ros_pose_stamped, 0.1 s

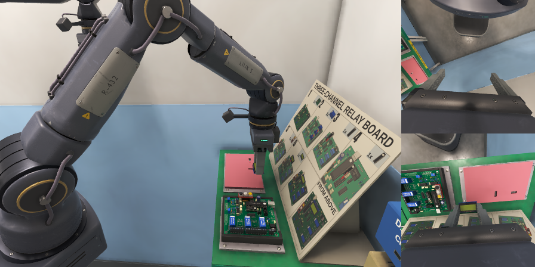R 483 -461 87, 0 0 -100, 90 43 0, 40. L 377 -16 319, 0 0 -100, 0 100 0, 110. Base. Camera -75 -631 460, 76 49 -43, 52 -85 -4
right_pose: {position: {x: 0.4826, y: -0.4610, z: 0.0868}, orientation: {x: 0.534, y: 0.846, z: 0.002, w: 0.001}}
right_gripper: {position: 0.0399}
left_pose: {position: {x: 0.3771, y: -0.0157, z: 0.3192}, orientation: {x: 0.000, y: -1.000, z: -0.001, w: 0.001}}
left_gripper: {position: 0.1100}
base: {forward: 0.0000, left: 0.0000, turn_left: 0.000}

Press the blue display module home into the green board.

right_pose: {position: {x: 0.4324, y: -0.4880, z: 0.0867}, orientation: {x: 0.534, y: 0.846, z: 0.001, w: -0.001}}
right_gripper: {position: 0.0350}
left_pose: {position: {x: 0.3770, y: -0.0158, z: 0.3192}, orientation: {x: 0.000, y: -1.000, z: -0.001, w: 0.001}}
